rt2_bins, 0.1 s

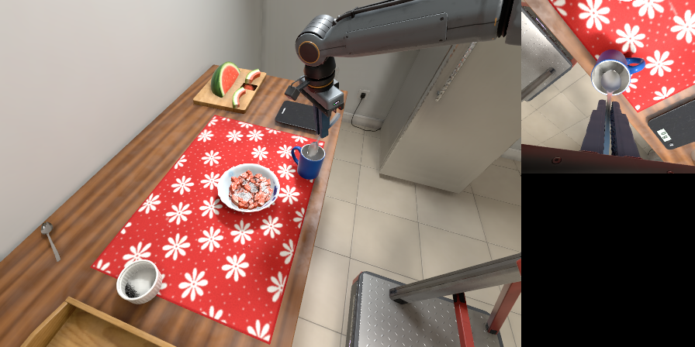R 655 -281 176, -21 -19 -96, 71 -70 -1, 9. Camera 650 326 636, 20 -63 -75, -94 -33 3

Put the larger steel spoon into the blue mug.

0 130 129 117 126 129 128 241
